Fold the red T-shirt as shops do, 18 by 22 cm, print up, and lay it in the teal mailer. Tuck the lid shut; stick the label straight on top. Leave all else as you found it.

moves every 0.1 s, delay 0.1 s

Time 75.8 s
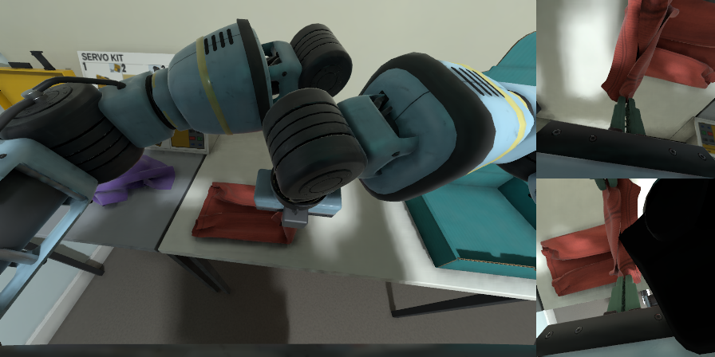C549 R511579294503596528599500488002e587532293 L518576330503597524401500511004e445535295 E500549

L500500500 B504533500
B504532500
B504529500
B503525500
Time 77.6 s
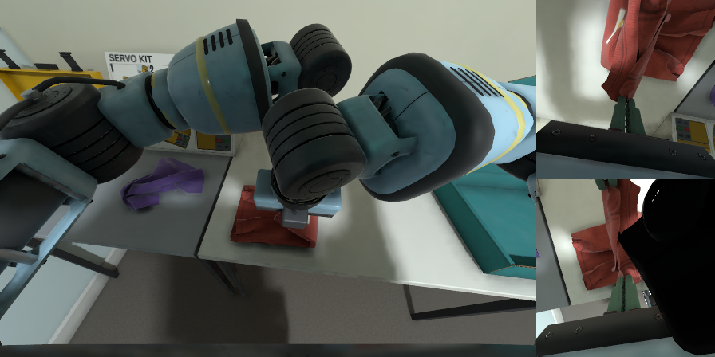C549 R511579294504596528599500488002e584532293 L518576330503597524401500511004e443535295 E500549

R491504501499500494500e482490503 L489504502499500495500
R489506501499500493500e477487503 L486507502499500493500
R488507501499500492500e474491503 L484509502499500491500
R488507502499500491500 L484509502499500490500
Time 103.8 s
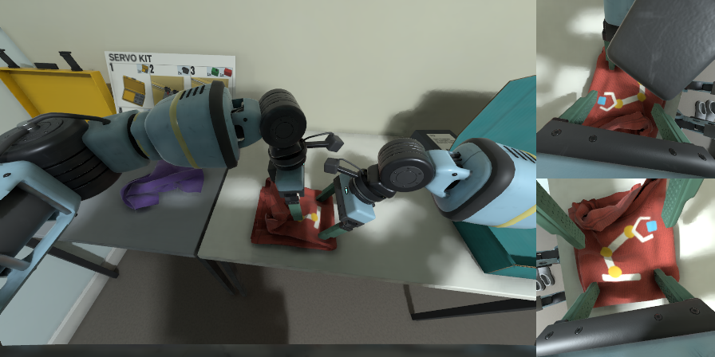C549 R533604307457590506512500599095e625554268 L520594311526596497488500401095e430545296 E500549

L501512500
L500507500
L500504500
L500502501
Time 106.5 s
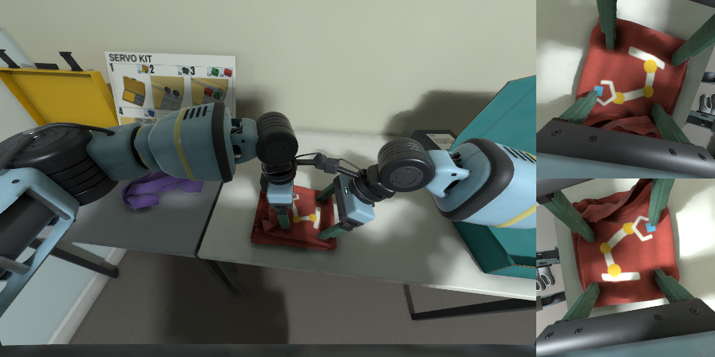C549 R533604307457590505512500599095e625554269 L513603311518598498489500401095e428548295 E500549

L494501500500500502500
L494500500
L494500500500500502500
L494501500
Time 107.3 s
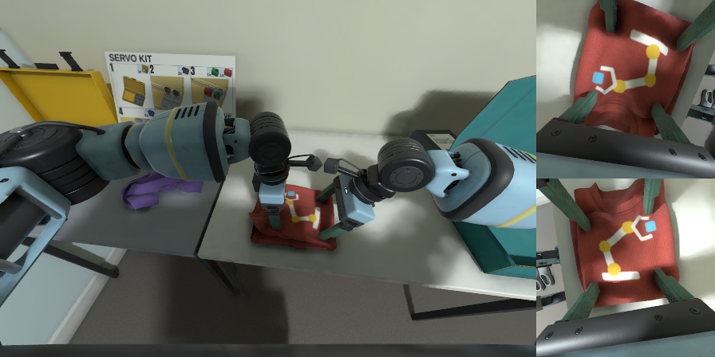C549 R533604307457590505512500599095e625554269 L507604311513599498489500401095e425547295 E500549

L494501501500500502500
L494501501
L494500500500500502500
L494501499
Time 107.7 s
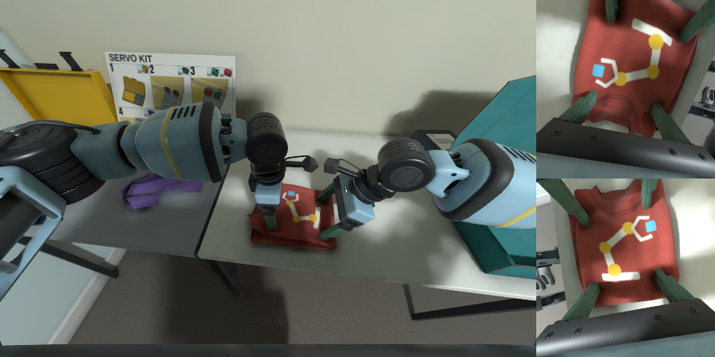C549 R533604307457590505512500599095e625554268 L505604311510599499489500401095e424546295 E500549

L494501500500500501500
L494501500500500502500
L494501500
L494501500500500501500
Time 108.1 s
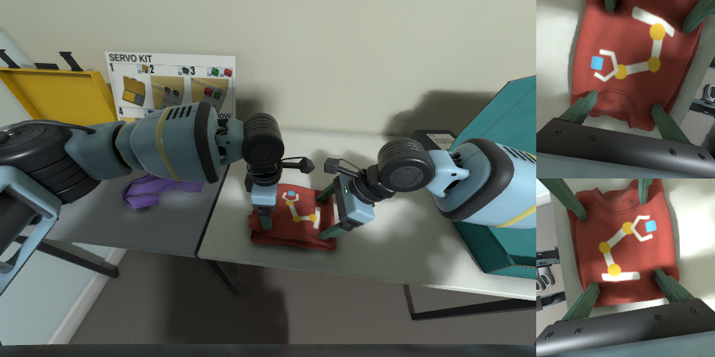C549 R533604307457590505512500599095e625554269 L502604310508600499489500401095e422546294 E500549

L494501500500500501500
L495501500500500502500
L495501500
L494501500500500502500
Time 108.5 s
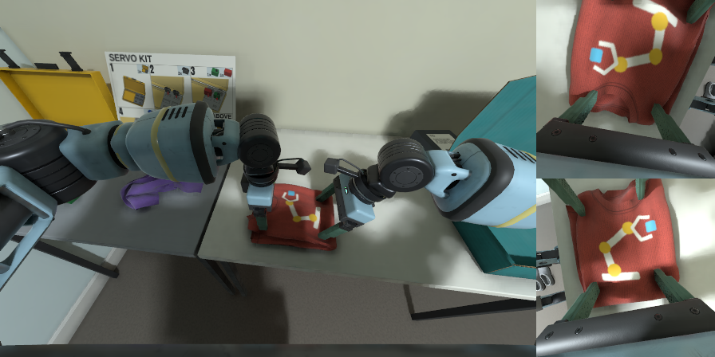C549 R533604307457590505512500599095e625554269 L499604310506600499489500401095e421546294 E500549

L493501500
L494500500500500501500e496495499
L494501500500500501500
L494501500500500502500
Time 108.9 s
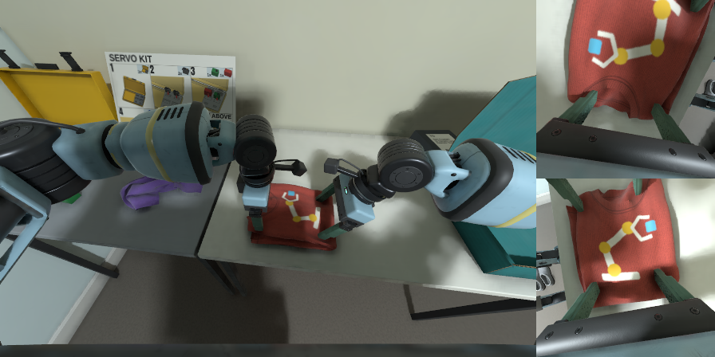C549 R533604307457590505512500599095e625554269 L497605310504600499489500401095e419545294 E500549

L494501500
L495500500500500501500
L494500500501500502500
L494501500
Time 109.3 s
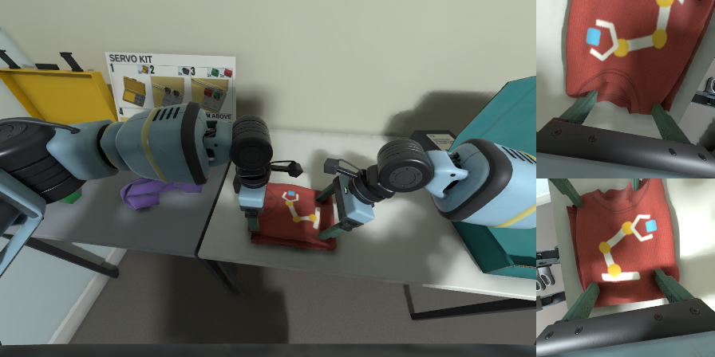C549 R533604307457590505512500599095e625554269 L494605310502600500489500401095e418545294 E500549

L494501501500500501500
L494501501
L494501500
L495501500500500501500
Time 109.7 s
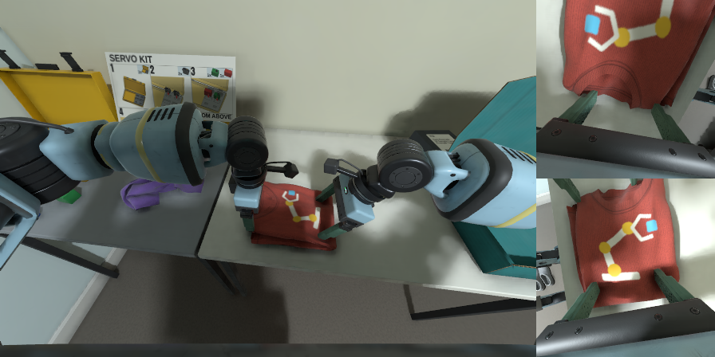C549 R533604307457590505512500599095e625554269 L491605310500600500489500401095e416544293 E500549

L495500500
L495500501
L494501501
L494501501
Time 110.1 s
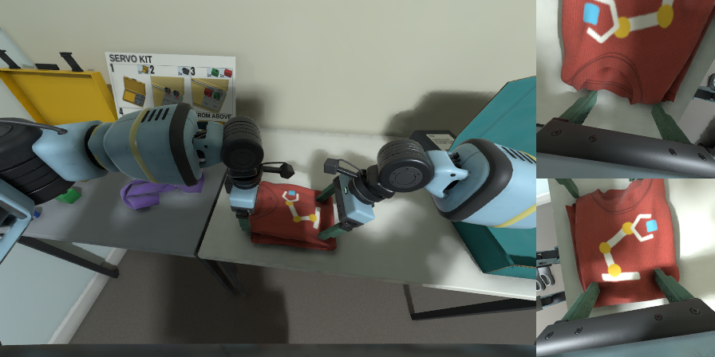C549 R533604307457590505512500599095e625554269 L489605310500600500489500401095e414544293 E500549

L495501500
L495501500
L494501501
L494500501
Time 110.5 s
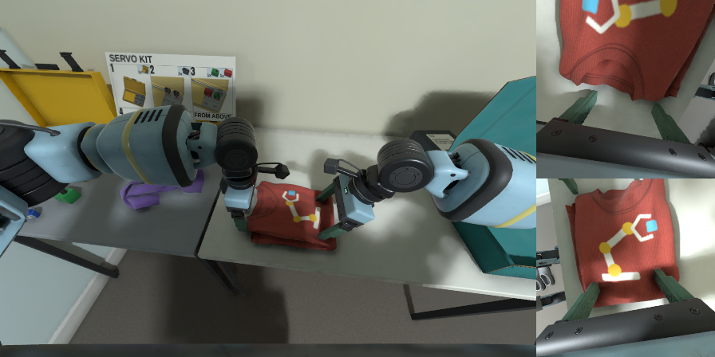C549 R533604307457590505512500599095e625554269 L486606310500600500489500401095e412545292 E500549

L495500501
L495500501
L494501501
L494501501
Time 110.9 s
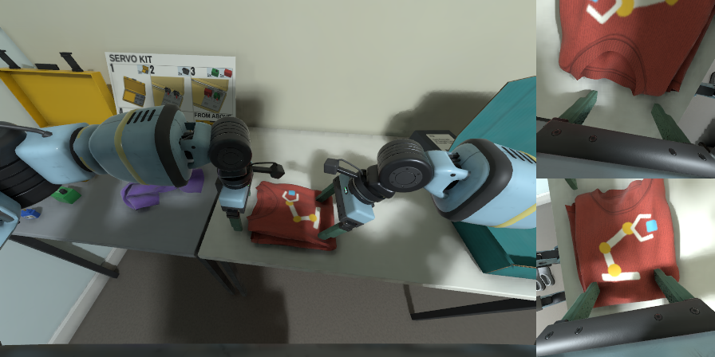C549 R533604307457590505512500599095e625554269 L484605310500600500489500401095e410545291 E500549

L495501501
L495500501
L494500500
L494500500
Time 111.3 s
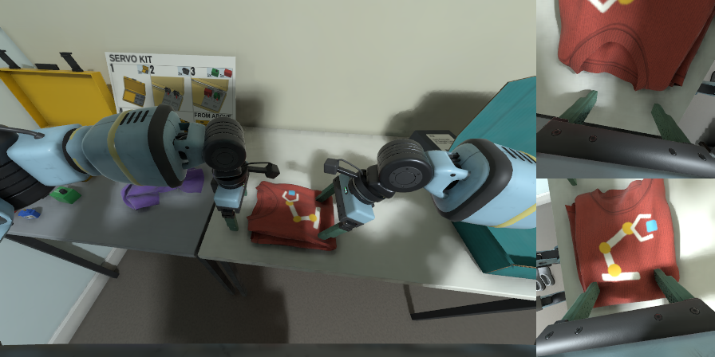C549 R533604307457590505512500599095e625554269 L481606310500600500489500401095e407545290 E500549

L495501501
L495501501
L494500501
L494499501
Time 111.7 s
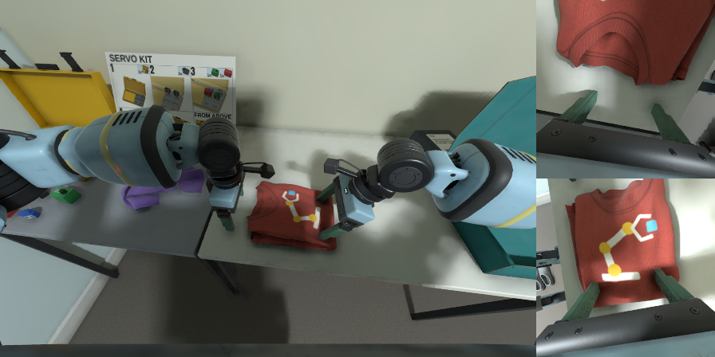C549 R533604307457590505512500599095e625554269 L479606310500600500489500401095e405545289 E500549

L495498501500500499500
L496498501500500498500
L497497501500500498500
L497496501499500498500e496495498
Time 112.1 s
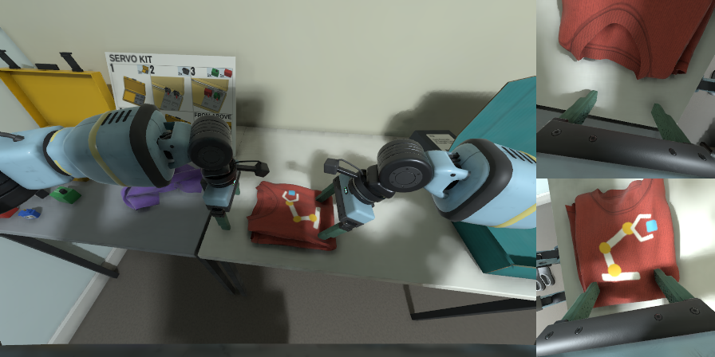C549 R533604307457590505512500599095e625554269 L477605311502600500489500401095e402545288 E500549

L498495501
L498495500500500499500
L498495500500500498500
L498495501
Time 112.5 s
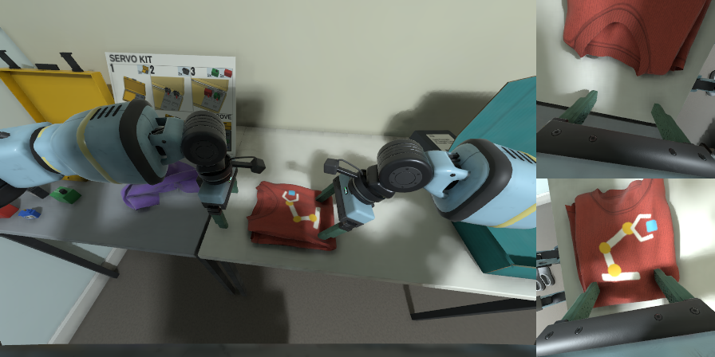C549 R533604307457590505512500599095e625554269 L476603311504600500489500401095e400543287 E500549

L499495501500500499500
L499495500
L499495500500500499500
L499495501
